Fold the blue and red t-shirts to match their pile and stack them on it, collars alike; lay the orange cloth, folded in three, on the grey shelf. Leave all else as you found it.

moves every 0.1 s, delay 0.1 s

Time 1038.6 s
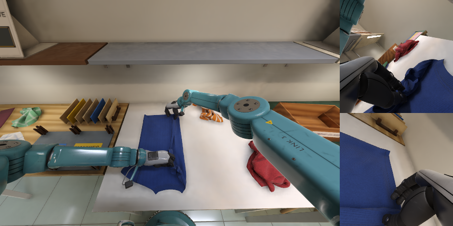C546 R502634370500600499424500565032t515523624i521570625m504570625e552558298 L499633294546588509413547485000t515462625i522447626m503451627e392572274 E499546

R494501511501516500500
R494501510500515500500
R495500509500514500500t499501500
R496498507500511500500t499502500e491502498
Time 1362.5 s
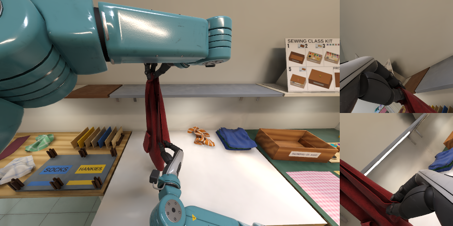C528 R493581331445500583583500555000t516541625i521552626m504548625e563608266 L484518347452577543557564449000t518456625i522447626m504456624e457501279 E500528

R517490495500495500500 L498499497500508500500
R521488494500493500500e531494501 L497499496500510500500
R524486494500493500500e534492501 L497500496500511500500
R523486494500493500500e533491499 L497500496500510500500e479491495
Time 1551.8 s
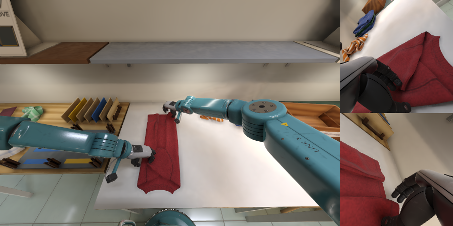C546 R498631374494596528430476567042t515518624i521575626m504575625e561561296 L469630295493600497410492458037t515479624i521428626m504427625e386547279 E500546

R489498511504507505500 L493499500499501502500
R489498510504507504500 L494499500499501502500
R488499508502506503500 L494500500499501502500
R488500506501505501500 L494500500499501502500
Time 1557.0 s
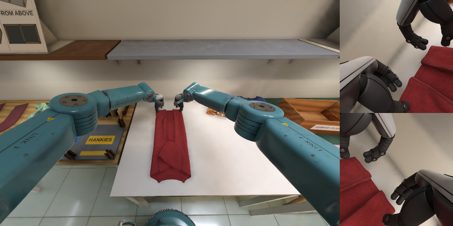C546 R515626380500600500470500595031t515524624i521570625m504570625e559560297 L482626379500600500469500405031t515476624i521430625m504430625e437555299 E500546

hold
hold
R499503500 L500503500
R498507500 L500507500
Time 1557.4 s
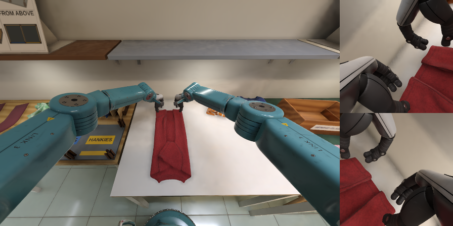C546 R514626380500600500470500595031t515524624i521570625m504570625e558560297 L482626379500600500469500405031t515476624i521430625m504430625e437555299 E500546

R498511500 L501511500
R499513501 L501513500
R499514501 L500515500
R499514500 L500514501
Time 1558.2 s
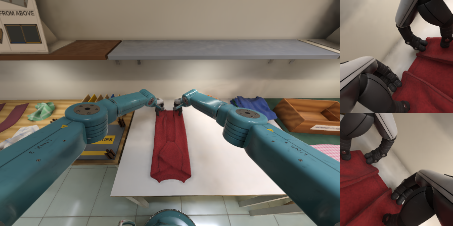C546 R514635380500600500470500595031t515524624i521570625m504570625e551565295 L482635380501600500469500405031t515476624i521430625m504430625e442561297 E500546

L500502500
hold
Rt500502500i500498500m500498500 Lt500497500i500503500m500503500
R501502498t500504500i500496500m500496500 L499502498t500495500i500505500m500505500
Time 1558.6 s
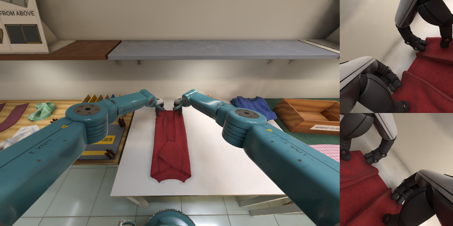C546 R514635380500600500470499595031t515524624i521570625m504569625e550565295 L482635380500600500469501405031t515476624i521431625m504430625e442562297 E500546

R501502497i500496500 L499502497i500505500
R502502497t500504500i500496500m500496500 L499501496t500496500i500505500m500505500
R502502496t500504500i500496500m500496500 L499501496t500496500i500506500m500505500
R502502496t500504500i500495500m500496500 L498502496t500496500i500506500m500505500
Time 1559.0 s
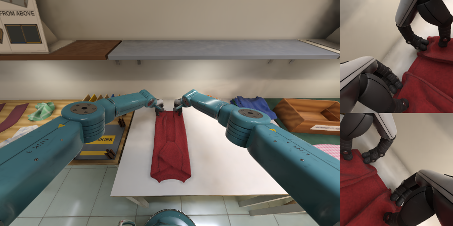C546 R514635379500600501470499595022t515528624i521566625m504565625e555565295 L482635378501600500469501405020t515471624i521436626m504437625e439561297 E500546

R502502496t500504500i500495500m500496500 L498502496t500496500i500506500m500505500
R502502496t500503500i500495500m500496500 L498502496t500496500i500506500m500505500
R502502496t500503500i500495500m500496500 L498502496t500496500i500507499m500505500
R502502496t500503501i500494500m500496501 L498502497t500496500i500507499m500505500
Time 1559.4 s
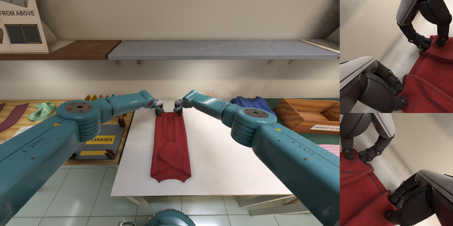C546 R514635378499600501469499595013t515533624i521561626m504560625e558565295 L482635377501600501469501405009t515466624i521443626m504442625e436560298 E500546

R502502497t500503501i500494500m500496501 L498502497t500496500i500507499m500505500
R502502498t500504500i500493499m500495500 Lt500495500i500506500m500505500
Rt500506499i500493499m500494499 Lt500495500i500506500m500506500
Rt499506499i500493499m500494499 Lt500494499i500507498m500506499
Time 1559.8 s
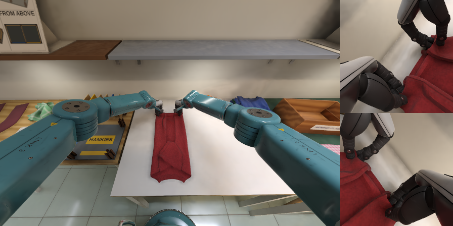C546 R515635377499600501470499595005t516535625i522556626m504555626e560565295 L481635376501600501469501405003t516464625i521447626m504446626e435559298 E500546

Rm500494500 Lt500496499m500507499
Rt499501499i499498499 Lt500491497i499506498m500504498
Rm500493499 Lt501479493i498514495m501507496
Rt500509498i499493498m500496498 Lt503468486i497521490m501510493
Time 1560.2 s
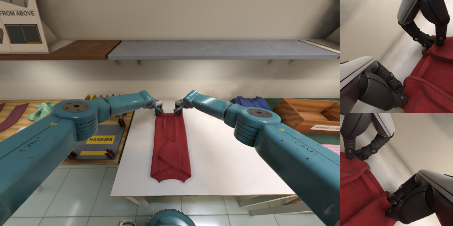C546 R515634377499600501470499595004t515534625i521555626m504551627e560565295 L481635376501600500469501405000t516464625i521449626m504449626e435559298 E500546

Rt502522493i499485495m501494496 Lt503466484i497523489m501511494
Rt503532487i498478491m501491494
Rt504534484i497477489m501489493
hold
L499502500
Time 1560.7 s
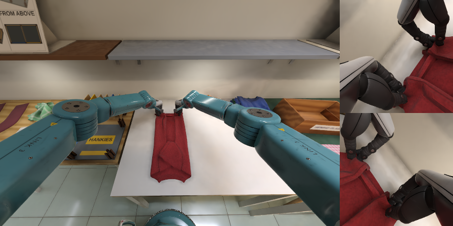C546 R515634377499600501470499595000t516536625i522552626m505551626e560565295 L481635376501600500469501405000t516463625i522449626m504450625e435559298 E500546

R501499497t503534484 L499498499
R501493494501500500500 L499492497501500500500
R502485492502500500500 L499485494502500500500e483483502
R501478489504500501500 L500478491504500499500
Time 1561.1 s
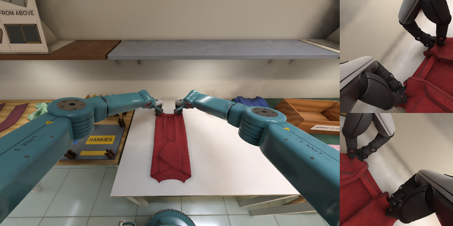C546 R515631374499600502470498595000t516537625i522552626m505551626e566563295 L481631375501600502469502405000t516463625i522449626m504450625e431556298 E500546

R501476486505500502500e530486500 L500476487505500499500
R501477485505500502500 L500477484505500498500
R502478483504500501500 L500478483505501498500
R501479482504500502500 L500479482504501498500
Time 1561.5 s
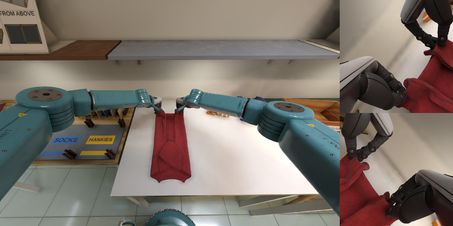C546 R515621368497599510470490595000t516537625i522552626m505552626e578558294 L481621369503599510468510406000t516463625i522449626m504450625e420548297 E500546

R501479481505499502500 L501480481504501498500
R501481480505498502500 L501481480505502498500
R501483479505498502500 L500483478505502499500e481492494
R501484478504498502500 L500483478505502499500e481492493
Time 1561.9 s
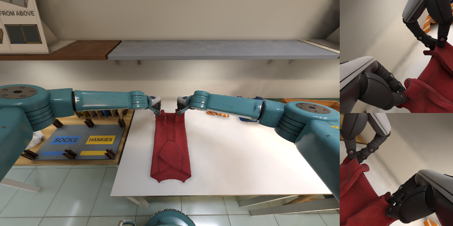C546 R515613360494598518469481593000t516537625i522552626m505552626e588557291 L482613360506598517467518408000t516463625i522449626m504450625e411545295 E500546

R501484477504498502500 L500485477504502498500e481495492
R501485476505497501500 L500486476504502498500
R501487475505497501500 L500486476505503498500
R501488475504497502500e516498491 L501488475505503498500t503467484
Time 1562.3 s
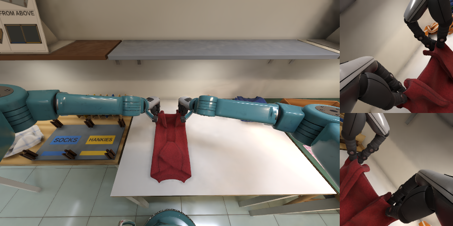C546 R516606350491596525466474590000t516537625i522552626m505552626e596557287 L482606350510597524464526410000t516463625i522449626m504450625e403544291 E500546

R501489475504498502500e514498492 L501489475504503498500
R501490475504498502500e514500491 L500490474504503498500
R501493478503497502500e513502491 L500492478504502499500
R501495484503498501500e509501494 L500495484503501499500
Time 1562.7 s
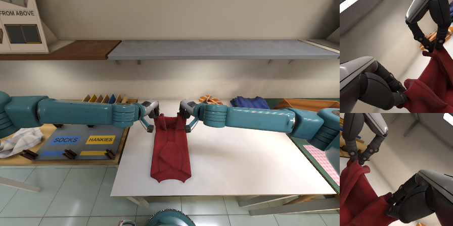C546 R516602340487594530463467587000t516537625i522552626m505552626e602557284 L482601340513594530462533414000t516462625i522449626m504450625e397545288 E500546

R501498491 L500498491501501499500
R500499497
hold
hold
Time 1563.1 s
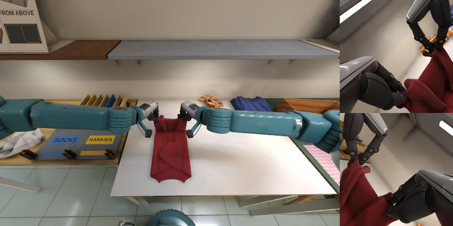C546 R516601338487594532463466586000t516537625i522552626m505551626e603556283 L482601338515594531461534414000t516462625i522449626m504450625e396545287 E500546

hold
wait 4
R500500494501499501500 L500500494501501500500
R500501488501498501500 L500500488502502500500
R501501482502497501500 L500501482502503499500
